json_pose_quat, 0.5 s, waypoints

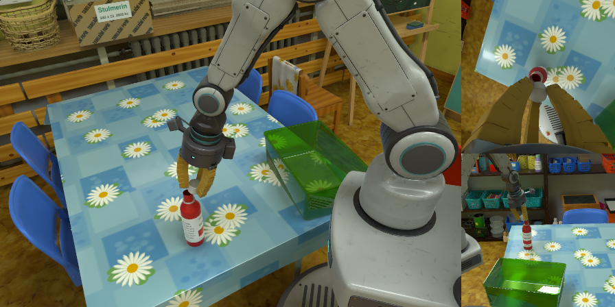R 480 27 198, 26 2 -97, -11 -99 -4, 26. Camera 212 549 721, 26 -76 -60, -96 -29 -4
{"arm": {"position": [0.480, 0.027, 0.198], "rotation": [0.015, -0.990, 0.055, -0.129], "gripper": 0.026}}

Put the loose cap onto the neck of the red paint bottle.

{"arm": {"position": [0.498, 0.028, 0.188], "rotation": [0.016, -0.990, 0.056, -0.129], "gripper": 0.004}}
